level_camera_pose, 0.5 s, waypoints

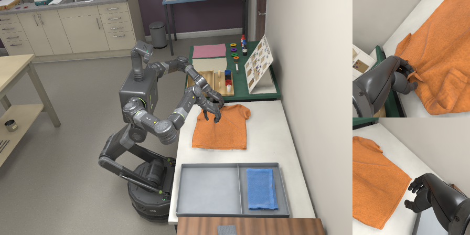R 64 1100 1370, -9 100 1, 99 9 -8, 30, tips 15 25 124, 21 69 126, 4 69 125, -12 70 122, -28 72 109. L 121 1280 1714, 0 100 0, -94 0 34, 25, tips 15 -27 124, 21 -67 125, 4 -67 125, -12 -67 122, -28 -69 110. Base. Camera 1305, -8 61 79, 99 13 0
R516775593491600501599509492030t500500500i500500500m500500500r500500500l500500500 L530820678500600500406500534025t500500500i500500500m500500500r500500500l500500500 B500500500

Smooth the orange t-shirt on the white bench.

L530817678500600500406500534025
